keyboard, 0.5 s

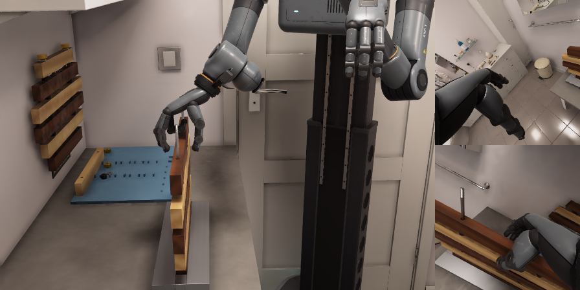R -89 360 1031, -2 97 -23, -100 -2 -3, 50, tips 17 13 123, 27 80 125, 6 80 125, -13 40 66. L 263 163 918, 0 100 0, 23 0 97, 96, tips 17 13 122, 29 -106 123, 6 -107 125, -18 -107 121. Camera 627, -1 33 94, 100 2 0

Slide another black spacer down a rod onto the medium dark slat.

R> r39
